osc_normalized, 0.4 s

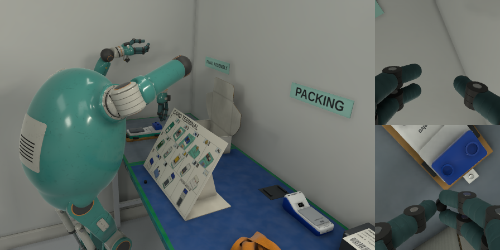R 495 55 118, 0 0 -100, 90 44 0, 2, tips 0 -10 146, 12 10 146, -12 9 147. L 568 279 491, 95 -19 23, 7 89 46, 33, tips 0 26 146, 12 -24 147, -12 -25 147. Base. Camera -564 -1059 659, 70 62 -35, 67 -74 4

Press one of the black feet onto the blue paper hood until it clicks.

[0.078, 0.361, -0.099, -0.002, 0.002, -0.123, 1.00, 0.000, 0.000, 0.000, 0.000, 0.000, 0.000, 0.000, 0.000, 0.000, 0.000, 0.000, 0.000, 0.000, 0.000, 0.000, 0.48, 0.000, 0.000, 0.000, 0.000, 0.000, 0.000, 0.000, 0.000, 0.000, 0.000, 0.000, 0.000]
